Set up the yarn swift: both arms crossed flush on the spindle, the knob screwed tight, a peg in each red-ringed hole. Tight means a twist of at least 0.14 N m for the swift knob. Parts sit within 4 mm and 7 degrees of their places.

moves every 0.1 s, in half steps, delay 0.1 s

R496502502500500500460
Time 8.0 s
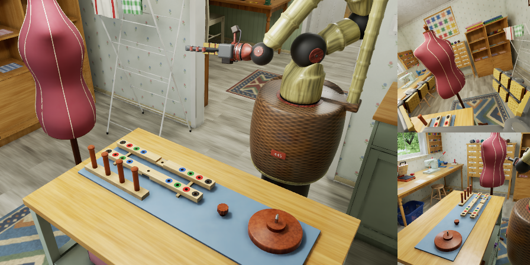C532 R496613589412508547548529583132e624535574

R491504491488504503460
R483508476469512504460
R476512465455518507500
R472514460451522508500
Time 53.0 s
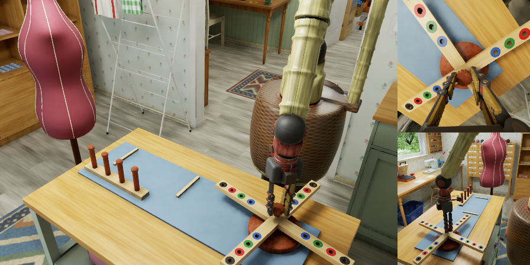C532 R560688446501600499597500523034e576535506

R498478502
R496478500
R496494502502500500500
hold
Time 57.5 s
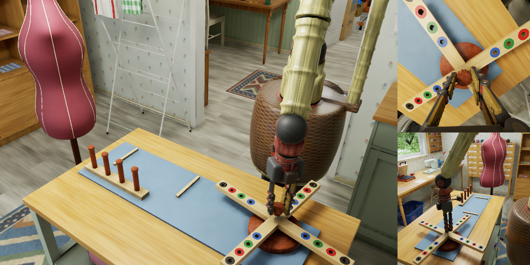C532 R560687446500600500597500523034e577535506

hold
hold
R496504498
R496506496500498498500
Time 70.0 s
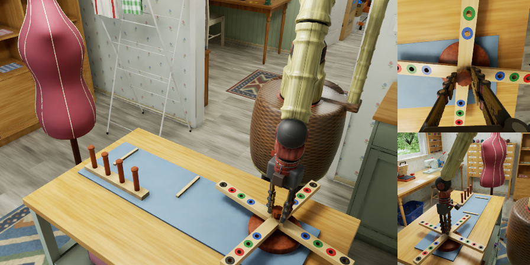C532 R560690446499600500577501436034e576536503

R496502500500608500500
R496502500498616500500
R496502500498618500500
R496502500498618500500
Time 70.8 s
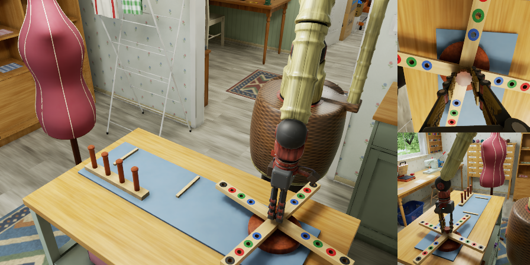C532 R560690446500600501442501419034e576536502

R496502500500616500500
R496502500500618500500
R496502500500594500500
R496502500500550500500
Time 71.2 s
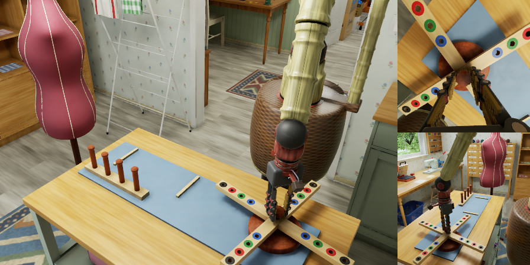C532 R560690446500600501401500487034e576536502

hold
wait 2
R494502499500500500512
hold
hold
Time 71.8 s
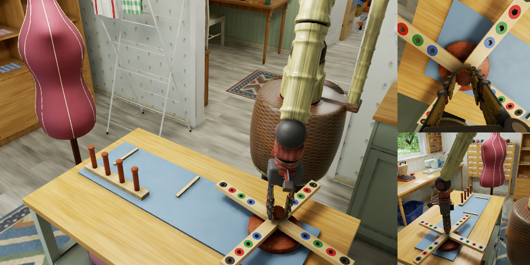C532 R560690446500600501400500509034e575536502

R496502500500498500500
hold
R496502500
hold
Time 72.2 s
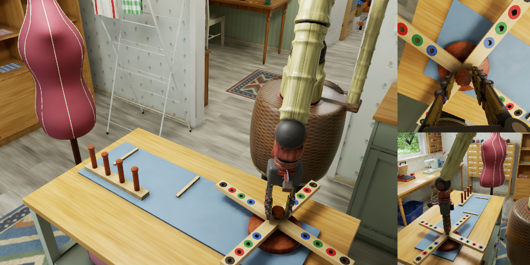C532 R560691446500600501400500509045e575536502

hold
R498500500500476500500
R496500500500432500500
R496502500500396500500
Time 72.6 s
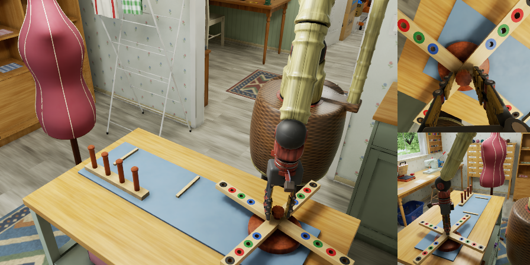C532 R560691446500600501400500498046e575536502

R496502500500384500500
R498502500500382500500
R498500500500382498500
R496500500502382498500
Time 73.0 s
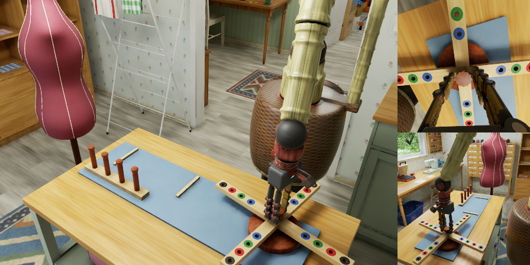C532 R560691446500600500432500426046e576536502

R496500500500382500500
R496502500500382500500
R496502500500382500500
R496502500500382500500
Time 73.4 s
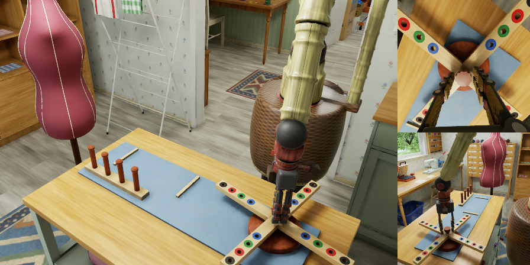C532 R560691446500600501508501400046e576536502

R496500500500382500500
R498500500502384500500
R496500500502384500500
R496502500500382498500
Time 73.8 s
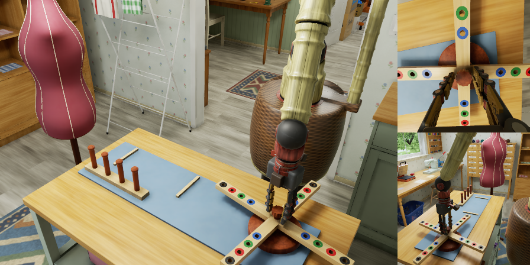C532 R560690446499600501578501438046e576536502

R496502500500382498500
R496502500500382500500
R498502500500382500500
R498500500500382500500
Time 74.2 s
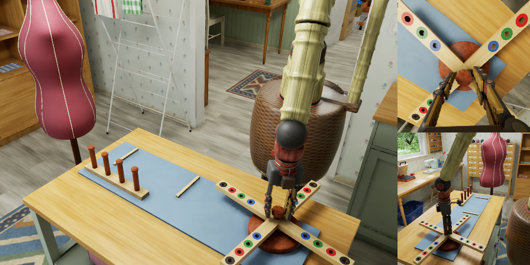C532 R560691446499600501599500515046e576536502

R496500500500382500500
R496500500500382500500
R496502502500384500500
R498502502500384500500
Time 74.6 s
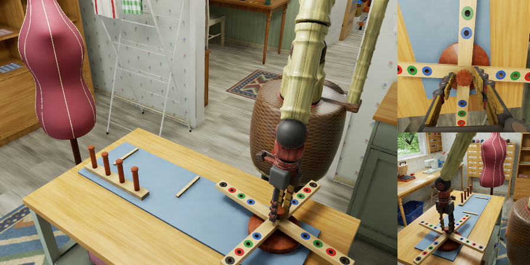C532 R560690446500600500556500583046e576536502

R498502500502382500500
R498502498502382500500
R496502498500382498500
R496502500500382498500
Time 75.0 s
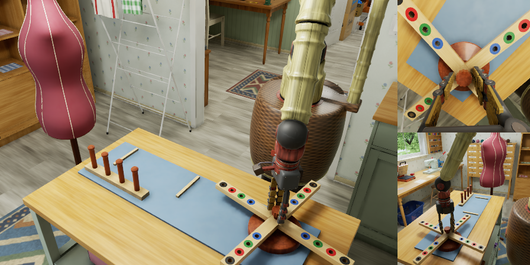C532 R560691446499600501477499597046e576536502

R496500502500382500500
R498500502500408500500
R498500500500450500500
hold
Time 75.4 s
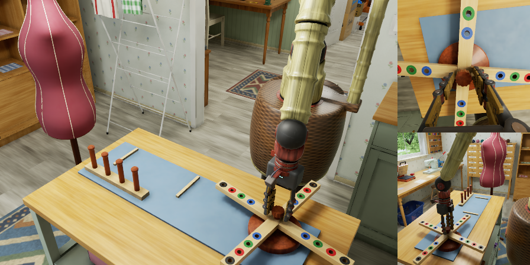C532 R560691446500600501418499558046e575536502

hold
hold
R496502500500502498474
Re513512508
R496500500500500500500
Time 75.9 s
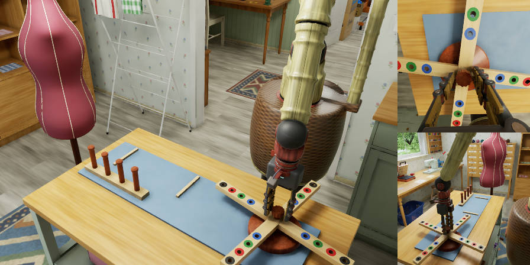C532 R560691446500600501418500557046e575536502

hold
hold
R496502500
hold
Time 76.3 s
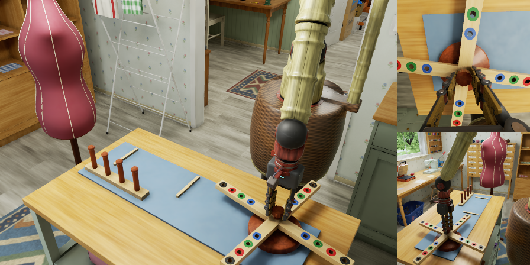C532 R560690446500600501418499557035e576536503

hold
R496502500500508500500
R496502500500546500500
R496502500500588500500
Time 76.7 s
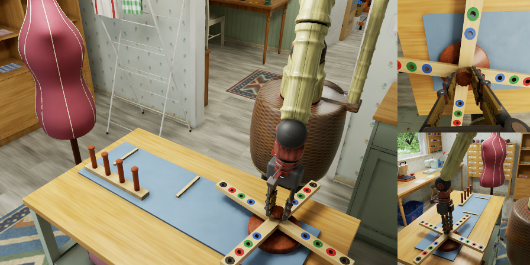C532 R560690446500600501419500558034e576536503

R496502500500612500500
R496502500498616500500
R496502500498618500500
R496502500498618500500
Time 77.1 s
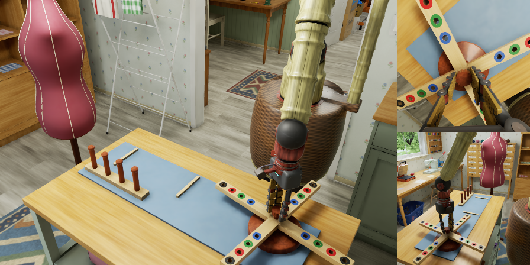C532 R560691446500600500475499597034e576536503

R496502500498618500500
R496502500498618500500
R496502500498618500500
R496502500498618500500
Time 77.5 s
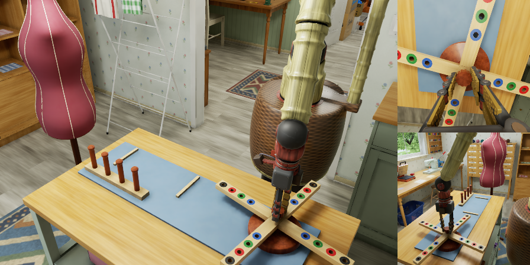C532 R560691446499600501554500584034e576536502

R496502500498618500500
R496502500498618502500
R496502500500616502500
R496502500500616502500
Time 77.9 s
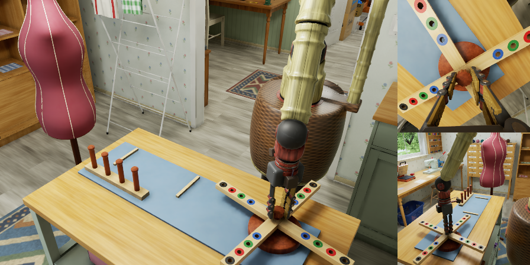C532 R560691446499600501598501518034e576536502

R496502500498618500500
R496502500498618500500
R496502500500618502500
R496502500500612500500
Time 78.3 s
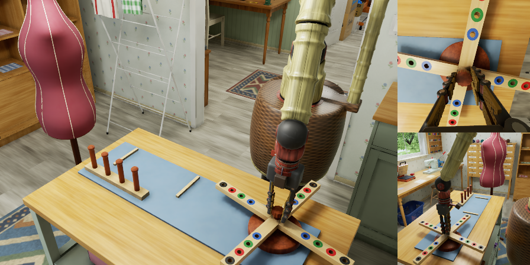C532 R560691446499600501574501433034e576536502

R496502500500588500500
R496502500500560500500
R496502500500542500500
R496502500500538500500
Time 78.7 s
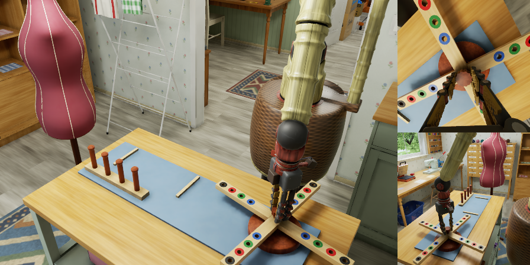C532 R560691446499600502530502405034e576536502

R496502500500538502500
R496502500500544502500
R496502500500570500500
R494502499498598500500
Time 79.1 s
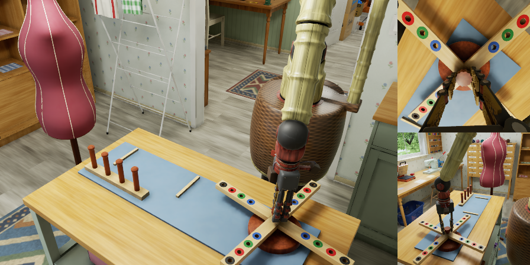C532 R560691446499600502502502400034e576536502

R494502499498612500500
R494502499500616500500
R494502499500618500500
R496502500500612502500
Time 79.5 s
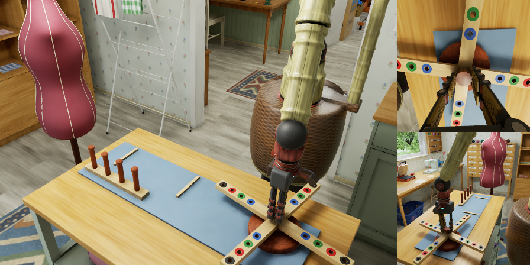C532 R560691446500600502435501424034e575537502

R496502500500588502500
R496502500500560500500
R494502499500542500500
R496502500500538502500
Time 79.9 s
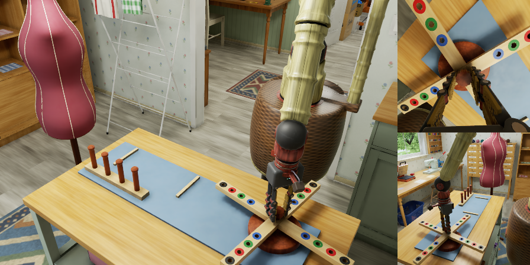C532 R560691446501600501403501477034e575537502

R496502500500538502500
R496502500500536500500
R496502500500524500500
hold
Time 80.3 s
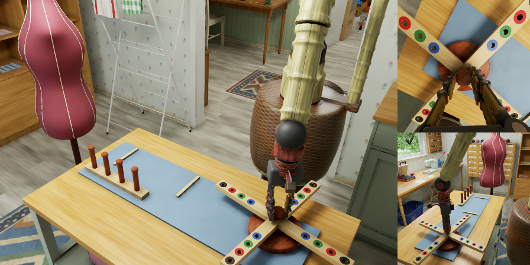C532 R560691446500600501400500504034e575537502

hold
hold
R496502500500500500512
hold
hold
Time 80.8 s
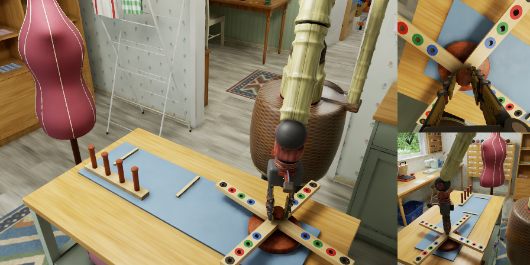C532 R560691446500600501400500508034e575537502

hold
hold
hold
R496500502500474500500
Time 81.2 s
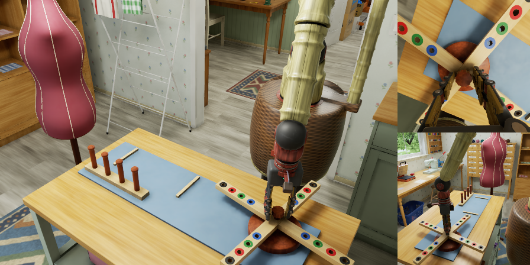C532 R560691446500600501400500508046e575537502

R496502502500430500500
R496502500500396500500
R498502500500384498500
R496500500500384498500
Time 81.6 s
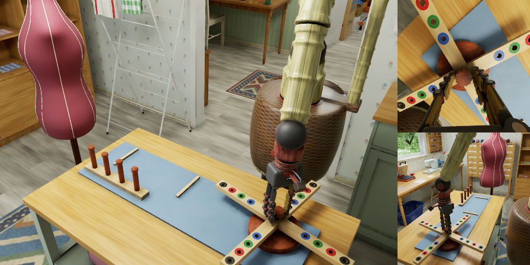C532 R560691446500600501409500458046e576537502

R496500500500384498500
R496500500500382498500
R498502500500382498500
R496502500500382498500
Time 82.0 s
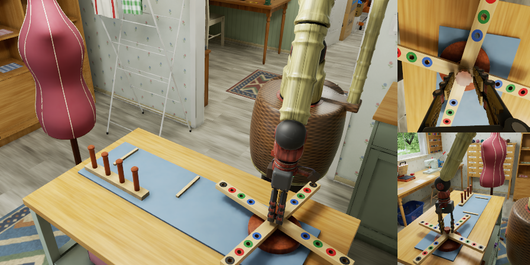C532 R560691446500600501468502405046e575536502

R496502500500382500500
R496500500500382500500
R498500500500382498500
R496500500500382498500
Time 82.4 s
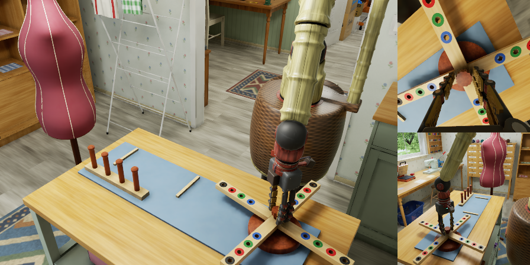C532 R560691446500600502548501412046e575537502

R496502500500382498500
R496502500500384498500
R496502498500384498500
R496500498500382500500
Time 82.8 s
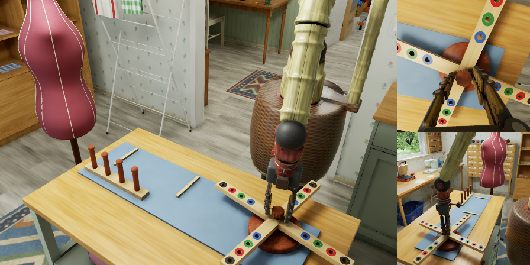C532 R560691446500600502597500475046e575537502

R498500500500382500500
R498500500500382498500
R496502500500382498500
R494502499498382498500
